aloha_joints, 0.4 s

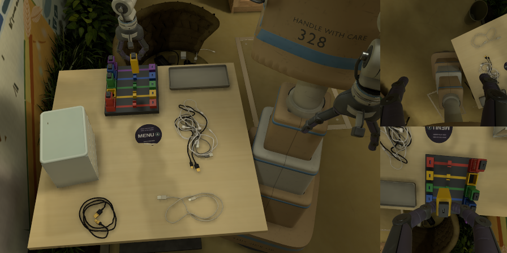R joints -28 118 -80 107 19 8 163, 23 -628 202, 0 0 -100, 41 -91 0, 20, tips 0 -19 145, 0 18 146. L joints 128 -4 -103 88 -76 39 -88, 345 36 457, 0 0 -100, 0 -100 0, 126, tips 0 75 146, 0 -74 147. Torso joints 631. Base. Camera 868 -156 1124, -55 -16 -82, -30 95 1
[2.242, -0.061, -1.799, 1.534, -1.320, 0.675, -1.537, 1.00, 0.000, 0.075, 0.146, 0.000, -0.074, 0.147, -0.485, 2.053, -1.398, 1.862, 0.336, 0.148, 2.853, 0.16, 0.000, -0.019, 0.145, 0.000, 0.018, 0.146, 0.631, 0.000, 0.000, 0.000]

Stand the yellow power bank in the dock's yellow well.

[2.241, -0.059, -1.798, 1.538, -1.320, 0.674, -1.535, 1.00, 0.000, 0.075, 0.146, 0.000, -0.074, 0.147, -0.417, 1.933, -1.135, 1.491, 0.010, 0.401, 2.898, 0.04, 0.000, -0.003, 0.139, 0.000, -0.005, 0.136, 0.631, 0.000, 0.000, 0.000]
